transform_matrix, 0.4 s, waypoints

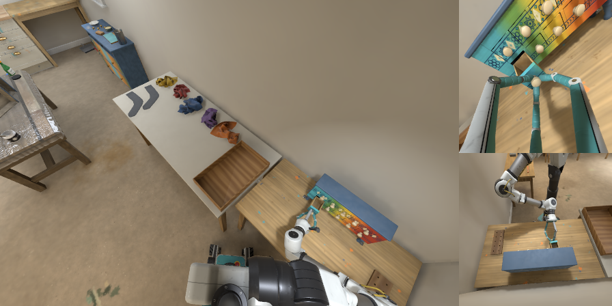R 374 -471 928, 64 -60 -48, -54 9 -84, 15, tips 0 -10 197, 11 9 198, -13 10 198. Base. Camera 39 1 2042, 55 4 -84, 8 -100 0
matrix: -0.549 -0.540 0.638 0.374 -0.792 0.091 -0.604 -0.471 0.268 -0.837 -0.478 0.928; gripper: 0.015; thumb: 0.000 -0.010 0.197; index: 0.011 0.009 0.198; middle: -0.013 0.010 0.198
base: 0.000 0.000 0.000

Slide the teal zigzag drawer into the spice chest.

matrix: -0.552 -0.538 0.637 0.378 -0.789 0.090 -0.608 -0.476 0.270 -0.838 -0.474 0.927; gripper: 0.000; thumb: -0.001 -0.001 0.195; index: -0.015 0.000 0.188; middle: 0.015 -0.003 0.185
